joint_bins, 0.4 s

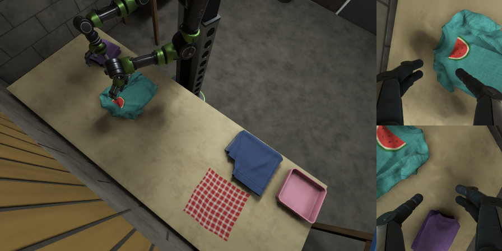R joints -4 2 90 20 -101 33, 515 -156 172, 43 -1 -91, 78 -51 37, 60, tips 0 -39 145, 12 38 147, -12 38 147. L joints -14 5 87 21 -97 41, 518 84 173, 42 0 -91, -79 -49 -37, 60, tips 0 39 145, 12 -37 147, -12 -38 147. Torso joints 837. Base. Camera 592 705 1113, -28 -23 -93, -78 61 8

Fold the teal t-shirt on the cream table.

128 128 129 128 128 128 122 128 128 128 128 128 128 128 128 128 128 128 129 128 128 128 122 128 128 128 128 128 128 128 128 128 128 141 161 93
